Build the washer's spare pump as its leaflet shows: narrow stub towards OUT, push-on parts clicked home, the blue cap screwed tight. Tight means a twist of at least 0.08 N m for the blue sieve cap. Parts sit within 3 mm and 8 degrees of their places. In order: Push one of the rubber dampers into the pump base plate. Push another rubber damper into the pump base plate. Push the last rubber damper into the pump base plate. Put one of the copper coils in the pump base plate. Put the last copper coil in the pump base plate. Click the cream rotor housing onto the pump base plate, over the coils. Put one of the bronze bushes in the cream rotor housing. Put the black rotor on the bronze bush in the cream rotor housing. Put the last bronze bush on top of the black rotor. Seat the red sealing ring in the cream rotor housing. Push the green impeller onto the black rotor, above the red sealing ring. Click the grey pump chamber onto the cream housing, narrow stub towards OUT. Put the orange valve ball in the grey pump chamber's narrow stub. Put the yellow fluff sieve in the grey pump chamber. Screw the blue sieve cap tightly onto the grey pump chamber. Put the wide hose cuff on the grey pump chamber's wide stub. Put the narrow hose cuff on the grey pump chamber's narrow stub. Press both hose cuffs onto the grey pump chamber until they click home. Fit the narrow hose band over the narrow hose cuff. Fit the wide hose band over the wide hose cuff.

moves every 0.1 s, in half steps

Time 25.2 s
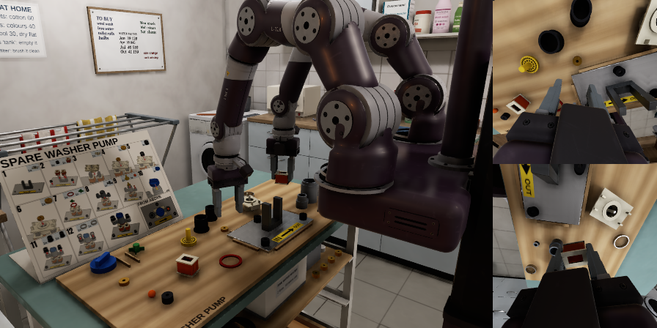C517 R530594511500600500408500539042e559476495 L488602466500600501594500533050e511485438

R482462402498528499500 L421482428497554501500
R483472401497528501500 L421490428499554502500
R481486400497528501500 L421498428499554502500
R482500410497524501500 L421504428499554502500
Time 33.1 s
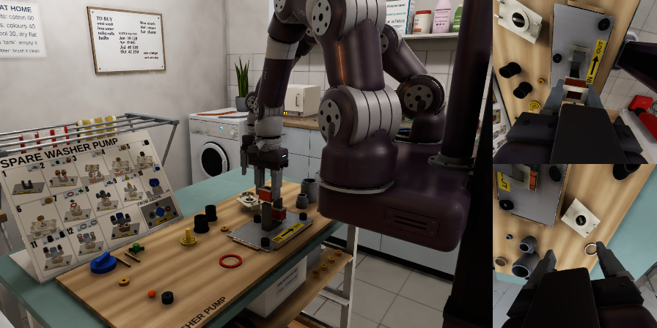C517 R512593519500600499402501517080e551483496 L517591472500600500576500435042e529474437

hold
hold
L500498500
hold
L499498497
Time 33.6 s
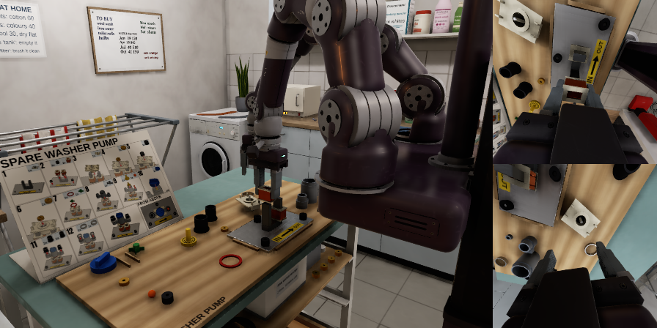C517 R512593519500600499402501517080e551483496 L517591472500600500576500435042e529474437

hold
hold
hold
R510498510 L500506500
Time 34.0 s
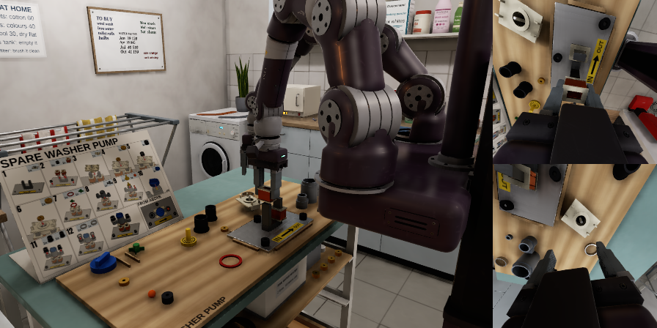C517 R512593520500600499402501517080e551483496 L517592471500600500576500435042e528474437

R517498519 L500514500
R514498512 L501516498
L501514498
L501522498
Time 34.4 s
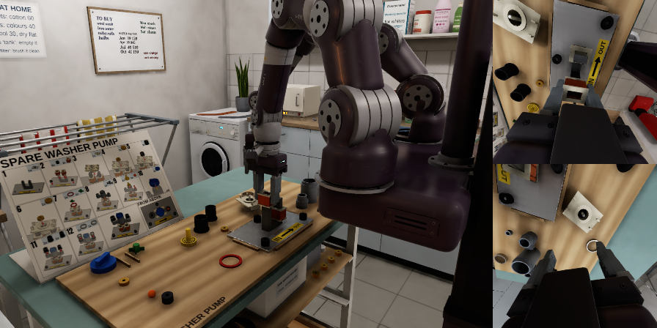C517 R514593522500600499402500517080e553482498 L516596472500600500576500435042e528477439

R501498498 L501534498
L501542498
L500542500
L501540498
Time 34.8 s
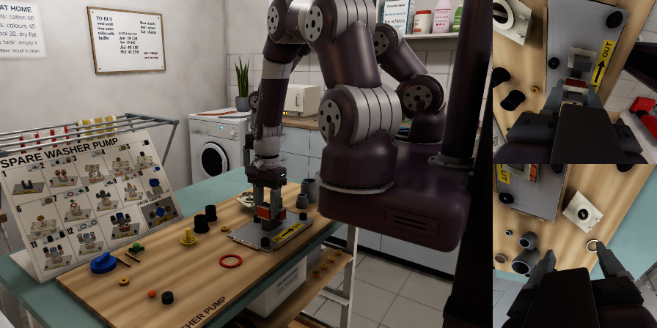C517 R514593522500600499402500517080e553483498 L516604472500600500576500435042e526483444

L501536498
L501524498
L501510498
L501502498
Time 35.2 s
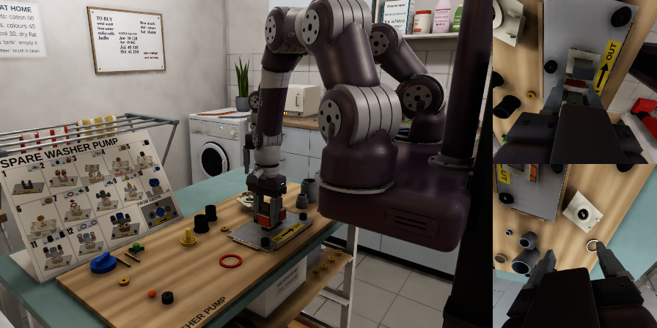C517 R514593522500600499402500517080e553482498 L517610472500600500576500435042e525488446

hold
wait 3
R500498496
hold
hold
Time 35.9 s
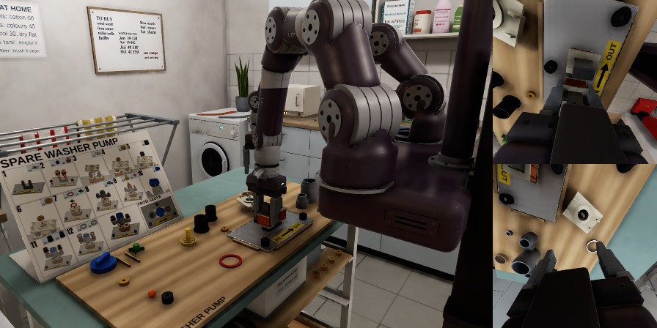C517 R514593522500600499402501517080e553482497 L517610472500600500576500435042e525488446

hold
L501500498500500500514
hold
hold
hold
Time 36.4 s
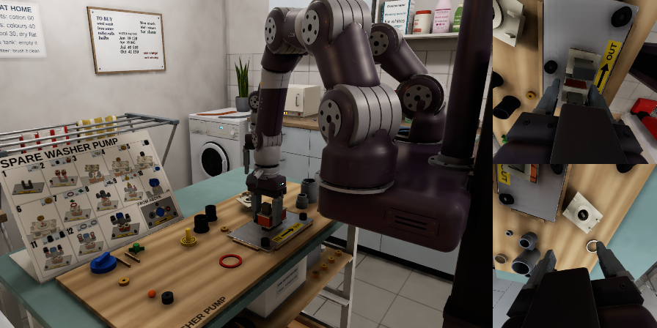C517 R514593522500600499402501517080e553482497 L516610472500600500576500435056e525488446

L498476495
L493436492
R493504489500484500500 L483412486
R479516472500454500500 L472412477
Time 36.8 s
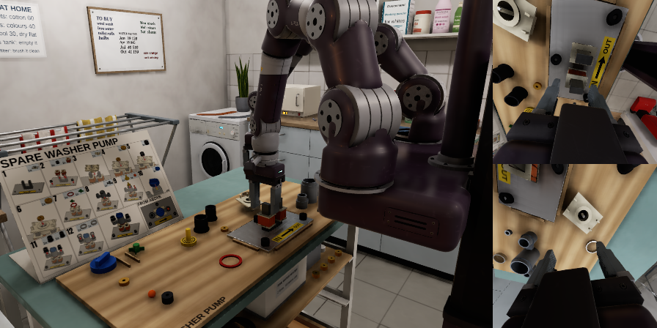C517 R514593522500600499401501516080e552483497 L515601471500600500576501435056e526479440

R470528460500436500500 L453438465
R466532458502430501500 L433478453
R469532462502436501500 L420504446
R477528468500448500500 L420512443
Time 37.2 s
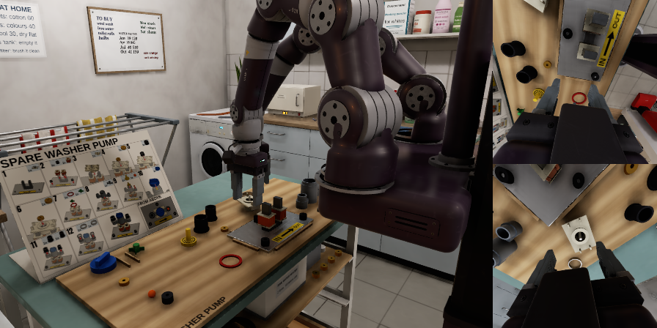C517 R506601513501600500407501463080e546489493 L501592461500600501576500435056e519474432

R487516479499466502500 L421514441
R496504491499486502500 L422516440
L421516441
R503498499 L422518442
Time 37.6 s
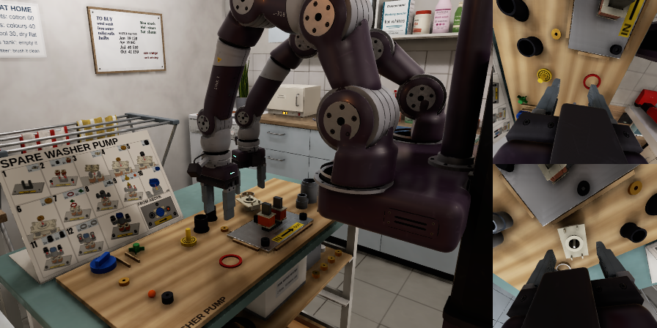C517 R504603510501600499414500449080e544491492 L483596449501600500576500435056e507477425

R503500499500500500500 L420520443
L420522443
L422522442
L422524442
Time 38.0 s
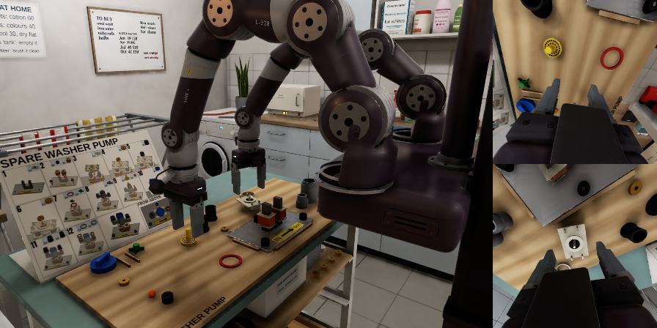C517 R504603510501600499414500449080e544491492 L465601438501600500576499435056e495483419

L421524444
L421526444
L422528442
L422528442
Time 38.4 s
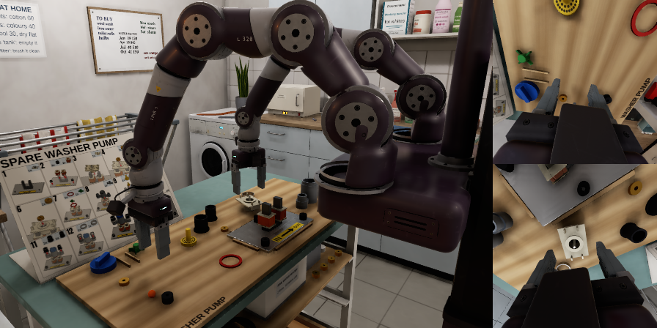C517 R504603510501600499414500449080e544491492 L447607426501600500576499435056e484492411

L430524449
L443520459
L463512472
L486504488
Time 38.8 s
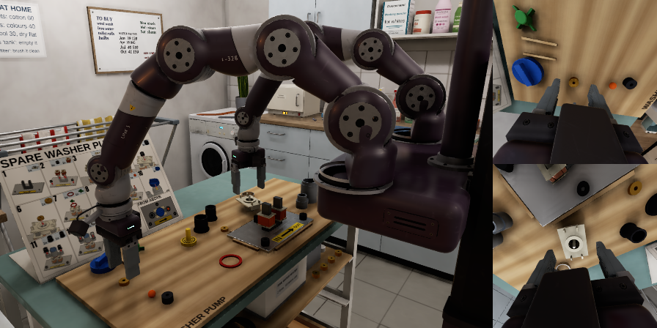C517 R504603510501600499414501449080e544491492 L434612417501600500576499435056e478500406

hold
hold
hold
hold
hold
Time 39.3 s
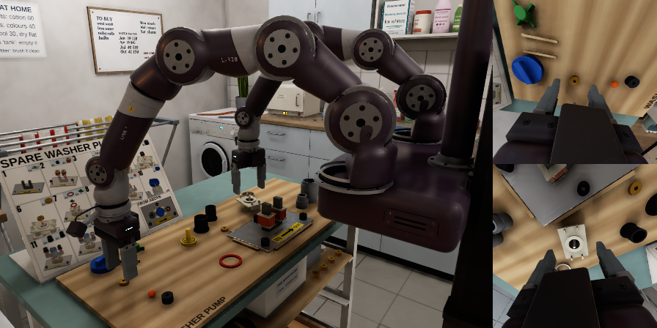C517 R504603510501600499414501449080e544491492 L434612417500600500576500435056e477501406

hold
R503498502
L503496502
hold
hold
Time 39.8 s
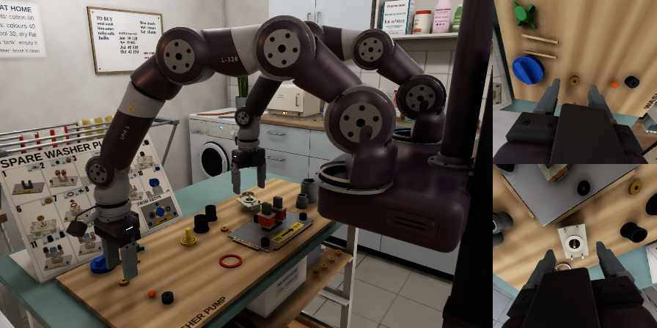C517 R504603511501600499414501449080e544491492 L434612417500600500576500435056e478500406

R503520499 L503518502500500500486
R504542500 L503534502
R503550502 L503530502
R503546502 L502518501
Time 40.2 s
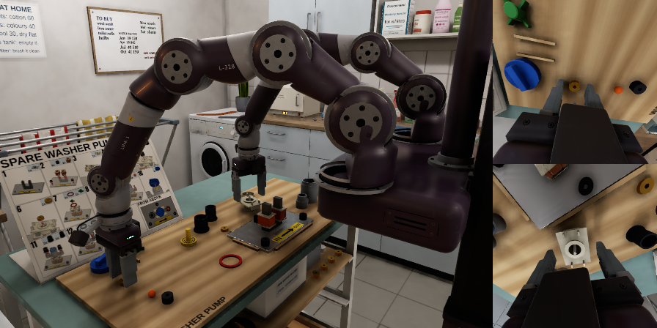C517 R504611511502600499414501449080e542497493 L434617417500600500576500435042e476505406

R503532499 L504508500
R504518498
R503506499
hold
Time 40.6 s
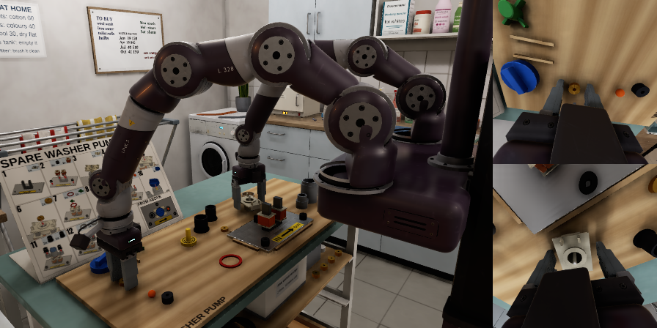C517 R504616510501600499414501449080e541501494 L435619417500600500576500435042e476506406

hold
R503498502500500500464 L502498501500500500472
hold
R503498499
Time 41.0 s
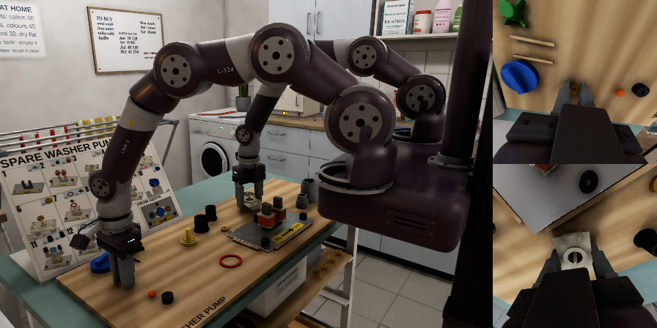C517 R505616511501600499414501449057e541501494 L434619418500600500576500435020e476506406

hold
R503496499 L503494499
R502484501 L503482499500500500494
R504468498502502501500 L509472505
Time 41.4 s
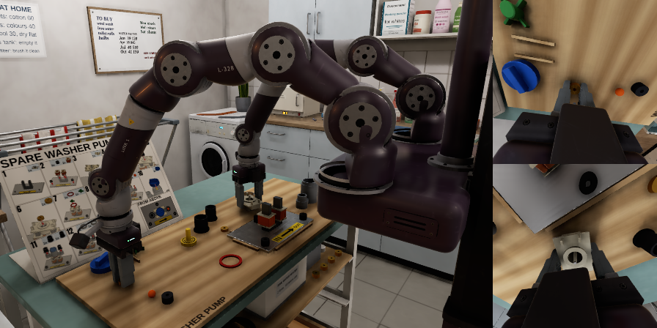C517 R504615511501600499414501449057e541500494 L434617418500600500576500435020e476505406

R512446484502518501500 L536464525
R520428465500534500500 L567460545
R524420458498542499500 L580460554
R525420456498546499500 L583464556
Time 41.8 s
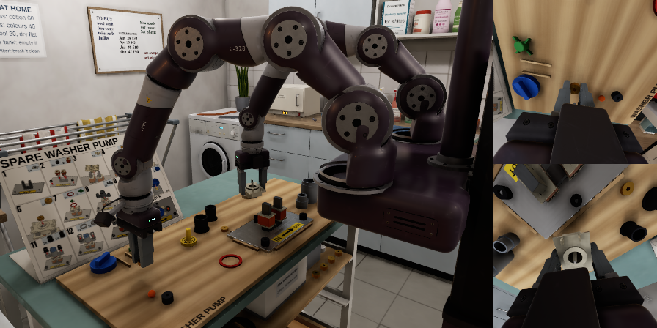C517 R507601504500600500405500469057e546486488 L446610425500600500576500435020e483494411

R521422454498546499500 L582466558
R523428451498548499500 L580466557
R528456442498558499500 L580468557
R532486435498566499500 L582470558
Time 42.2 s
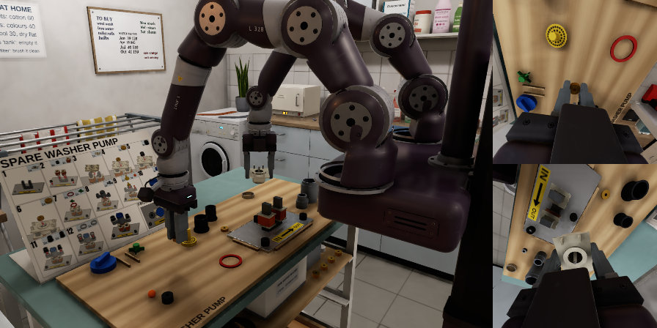C517 R512587493500600500400500508057e553474480 L464602438499600500576500435020e494485419

R532508431498570499500 L584470559
R532518431498570499500 L578472553
R528520442498558499500 L549482532
R523516455498544499500
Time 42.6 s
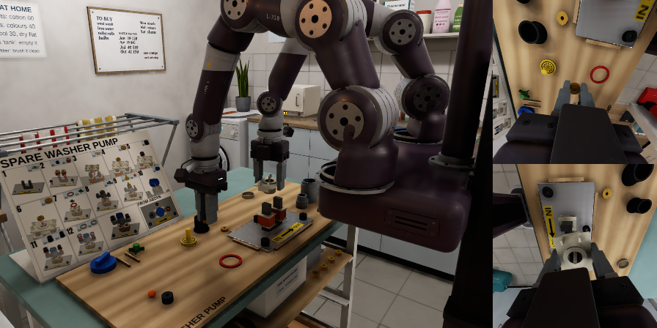C517 R518590479501600500416501555057e554472473 L479597447500600500576500435020e504479425

R512508475500526500500
L500500500500500500500
hold
hold
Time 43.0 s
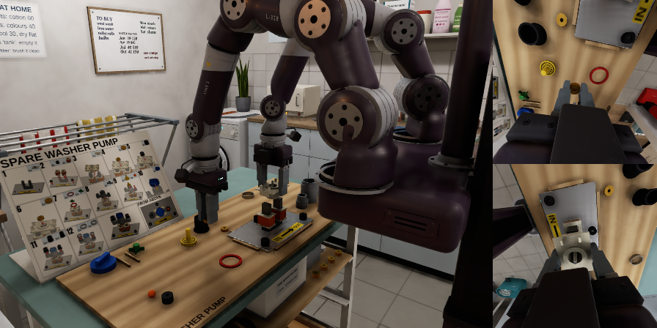C517 R519591476501600500423501564057e554472471 L479597448500600500576500435020e504479425

hold
hold
R501506498
R501514498
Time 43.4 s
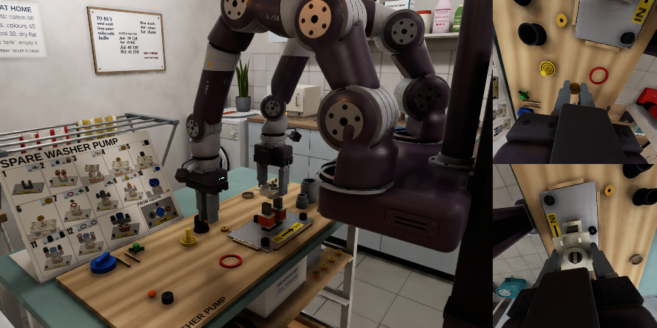C517 R520592476501600500423501564057e553473471 L479597448500600500576500435020e504479425

R503516499
R503514499
R503524499
R502534501
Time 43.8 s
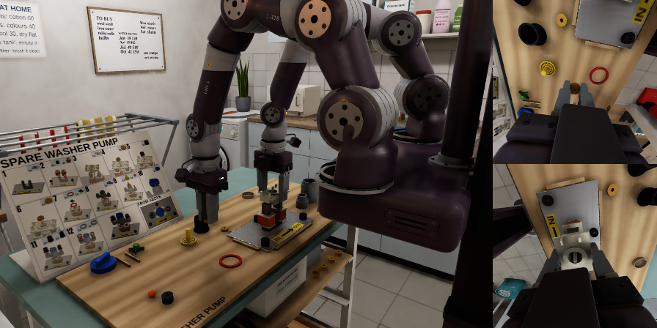C517 R520596476501600500423501564057e551476471 L479597448500600500576500435020e504479425

R500530500499500502500
R503518499
R503514499
R503520499
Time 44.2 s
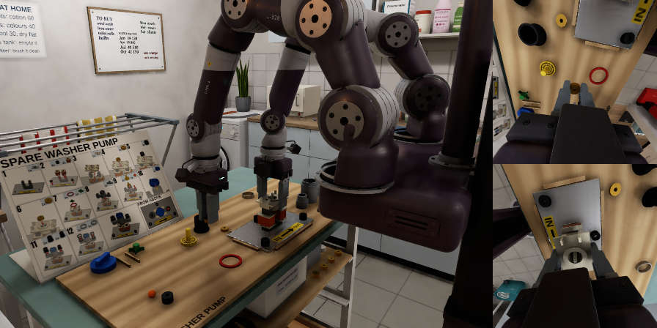C517 R520600476500600499423501564057e549479472 L479597448500600500576500435020e504479425

R503522499
R503524499
hold
hold
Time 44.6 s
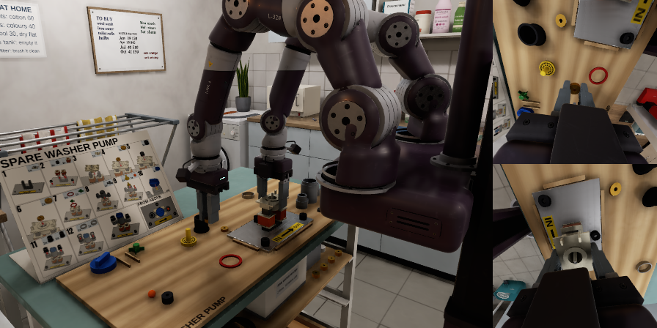C517 R520600476500600499423501564057e548479472 L479597448500600500576500435020e504479425

hold
R503510499 L499498502
R503498499500500500500
R503494499
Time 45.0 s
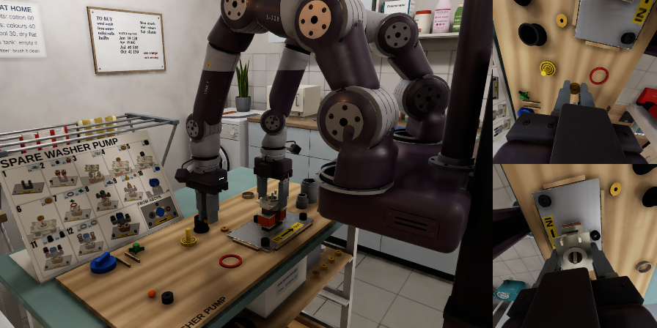C517 R520600476500600499423501564057e549479472 L479598448500600500576500435020e504479425

R503492499
R503494499
hold
hold
R503496499500500500515
